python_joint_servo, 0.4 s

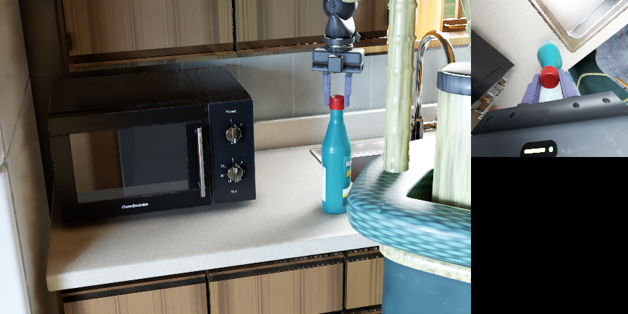R joints -36 33 40 109 -28 47 -104, 252 417 445, 0 2 -100, 25 -97 -2, 34. Torso joints 869. Camera -1191 -263 913, 78 52 -35, 55 -84 -4
arm.servo_j([-0.631, 0.578, 0.693, 1.898, -0.485, 0.824, -1.820])
arm.gripper.move(0.034)
torso.move(0.869)

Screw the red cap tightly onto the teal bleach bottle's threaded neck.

arm.servo_j([-0.669, 0.596, 0.642, 1.913, -0.489, 0.779, -1.710])
arm.gripper.move(0.000)
